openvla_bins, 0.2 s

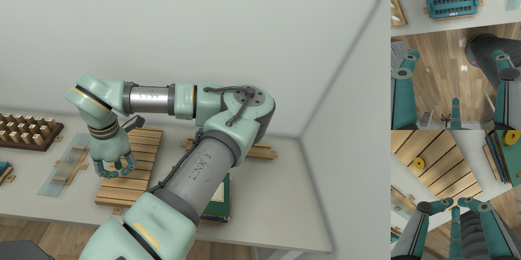R -202 106 577, -5 70 71, 34 68 -65, 10, tips 0 -14 147, 11 6 146, -10 6 146. L -693 35 285, -5 70 71, 94 -19 27, 142, tips 0 82 147, 71 -41 147, -71 -41 147. Base. Camera 595, 5 -70 -71

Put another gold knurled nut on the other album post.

123 104 152 130 111 111 62 128 125 128 130 130 128 126 129 128 128 128 128 128 128 128 255 128 128 128 128 128 128 128 128 128 128 128 128
